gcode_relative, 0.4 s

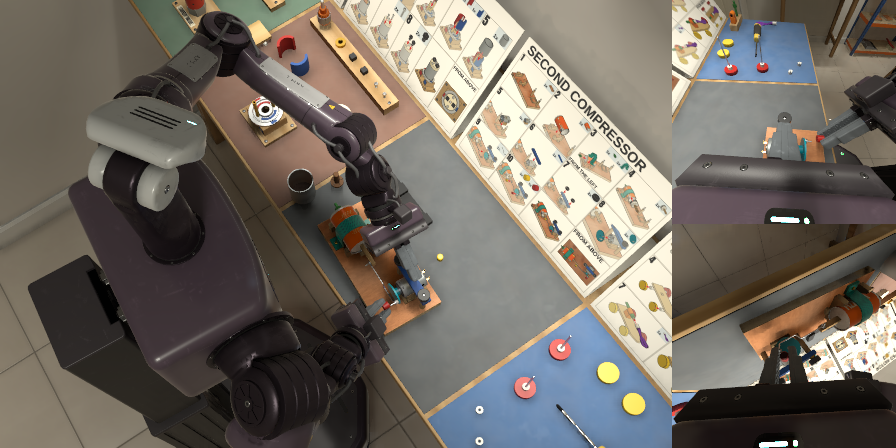R 305 -79 71, 67 37 -64, -5 89 46, 12. L 386 -64 121, 0 -77 -64, -100 0 0, 0. Base. Camera 99 -461 1516, 14 37 -92, 87 -49 -7

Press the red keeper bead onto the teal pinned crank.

T1 G91 G1 X-1.3 Y1.0 Z-4.3 A2.4 B1.4 C-1.6 S0.0
T2 G91 G1 X0.0 Y0.3 Z0.0
